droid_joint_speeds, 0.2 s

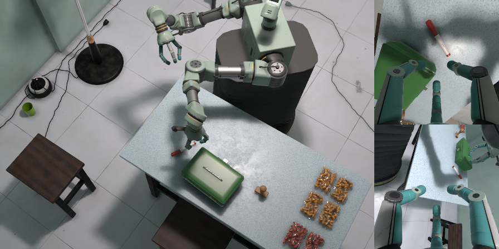R joints 56 13 -17 96 -143 143 154, 473 -31 881, -21 77 -60, 83 46 31, 50, tips 0 -33 146, 28 17 147, -28 17 147. L joints 92 -17 76 101 40 131 153, 463 403 844, 3 1 -100, 25 -97 0, 50, tips 0 33 147, 29 -17 146, -28 -17 146. Torso joints 167. Camera 627 1182 2678, -7 -43 -90, -98 20 -2

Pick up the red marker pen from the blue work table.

[-0.02, 0.00, 0.00, 0.01, 0.00, -0.01, 0.00, 0.65, 0.000, 0.000, 0.000, 0.000, 0.000, 0.000, 0.000, 0.000, 0.000, -0.53, -0.09, -0.35, -0.02, 0.13, 0.36, 0.13, 0.65, 0.000, 0.000, 0.000, 0.000, 0.000, 0.000, 0.000, 0.000, 0.000, 0.008]
